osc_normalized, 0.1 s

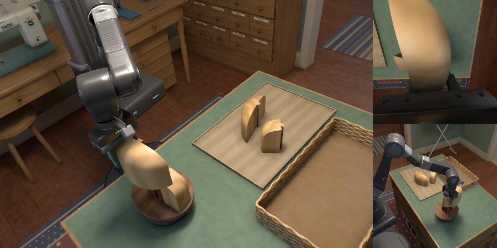R 481 -338 251, 0 0 -100, -5 -100 0, 43. Base. Camera 1012 -601 840, -53 51 -67, 77 62 -14

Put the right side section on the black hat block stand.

[0.002, -0.005, -0.005, 0.000, 0.000, 0.000, 0.40, 0.000, 0.000, 0.000]
